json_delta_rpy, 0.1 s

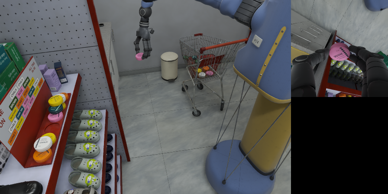R 661 -475 1141, 22 8 -97, -33 94 1, 58, tips 0 -41 176, 15 37 178, -15 42 178. Base. Camera 921 691 1764, -17 -75 -64, -96 28 -8

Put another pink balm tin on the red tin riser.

{"arm": {"position": {"x": -1.4, "y": -0.8, "z": 0.5}, "grip": 0.29}, "base": {"forward": 14.1, "left": 14.2, "turn_left": 3.3}}
